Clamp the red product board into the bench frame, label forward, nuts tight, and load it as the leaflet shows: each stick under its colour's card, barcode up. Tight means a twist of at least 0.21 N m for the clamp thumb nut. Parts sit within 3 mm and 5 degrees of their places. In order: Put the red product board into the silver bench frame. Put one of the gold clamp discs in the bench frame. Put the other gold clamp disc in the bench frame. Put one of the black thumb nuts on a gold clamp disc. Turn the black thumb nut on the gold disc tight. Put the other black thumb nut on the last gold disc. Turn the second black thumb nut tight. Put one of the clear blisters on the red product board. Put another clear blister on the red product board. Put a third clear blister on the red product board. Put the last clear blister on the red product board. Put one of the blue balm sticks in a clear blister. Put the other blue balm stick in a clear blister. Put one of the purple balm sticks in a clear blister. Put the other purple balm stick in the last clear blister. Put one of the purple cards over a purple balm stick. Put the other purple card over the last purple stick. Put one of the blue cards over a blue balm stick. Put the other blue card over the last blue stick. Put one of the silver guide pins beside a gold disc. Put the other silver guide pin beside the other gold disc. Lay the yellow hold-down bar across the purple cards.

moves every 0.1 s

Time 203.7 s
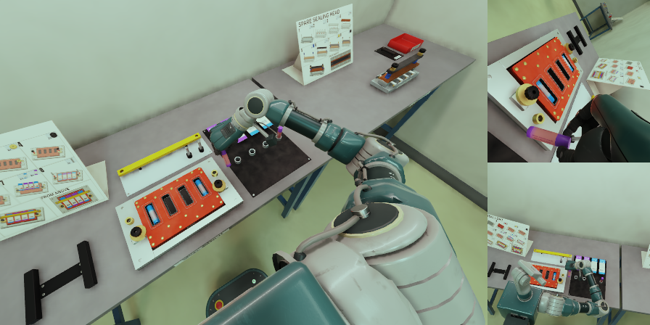C556 R479632350482595526419500442005t515532624i516559625m507545562r490543555l478542551e575597314 E470556

R455499470487500492500
R455500470488500492500
R455500470488500491500
R455501470487500491500
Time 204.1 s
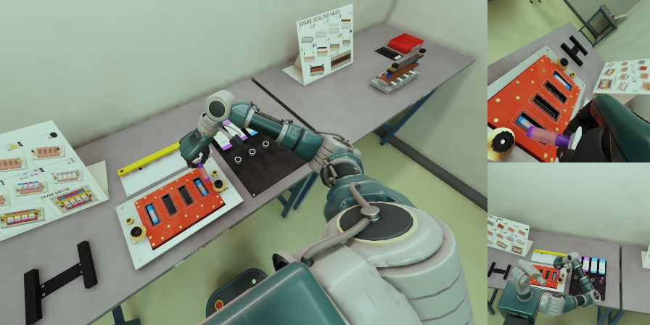C556 R461633337495600508419500442005t515532624i516559625m507545562r490543555l478542551e554602321 E470556

R455503470487500491500
R456506470487500491500
R457510471488500491500t503515495i502487496
R459515473488500491500
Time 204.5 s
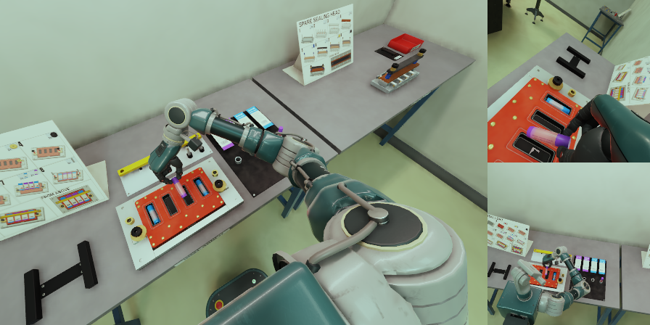C556 R442636324509599488419500442005t515532624i516559625m507545562r490543555l478542551e531604322 E470556

R470520480491500494500
R483522487494500497500
R494515494
hold
